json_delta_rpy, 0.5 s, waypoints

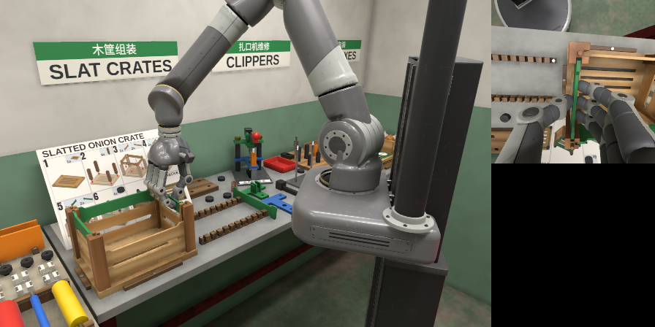R 527 29 148, 3 5 -100, 51 86 6, 1, tips 0 -10 175, 30 14 177, 0 14 177, -30 13 177. Base. Camera 54 801 570, 29 -89 -34, -95 -31 0

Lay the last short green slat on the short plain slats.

{"arm": {"position": {"x": -0.1, "y": -0.1, "z": 1.0}, "grip": 0.09, "thumb": {"thumb_x": 0.0, "thumb_y": -8.4, "thumb_z": 0.4}, "index": {"index_x": 0.0, "index_y": 6.5, "index_z": 0.3}, "middle": {"middle_x": 0.0, "middle_y": 6.5, "middle_z": 0.3}, "ring": {"ring_x": 0.0, "ring_y": 6.6, "ring_z": 0.3}}}
